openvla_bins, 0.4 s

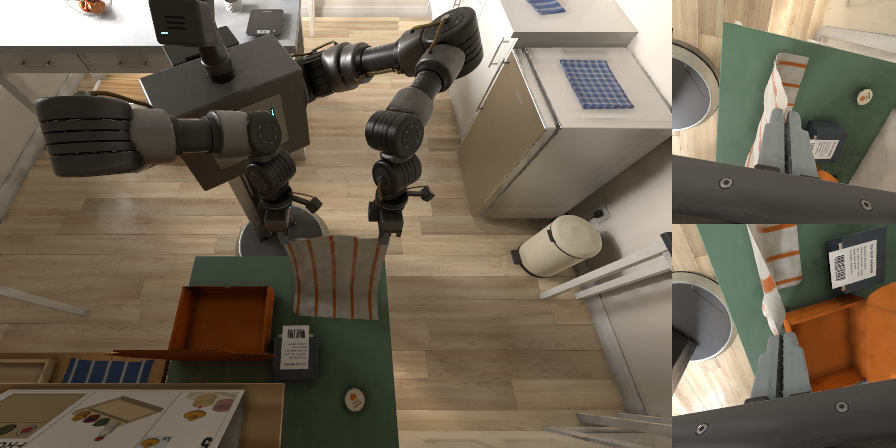R -128 35 756, 0 67 74, 1 74 -67, 2. L 117 36 755, -1 66 75, 0 75 -66, 2. Base. Camera 994, 0 -46 -89

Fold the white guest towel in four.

128 106 195 157 128 128 0 128 106 195 157 129 127 0 128 128 128
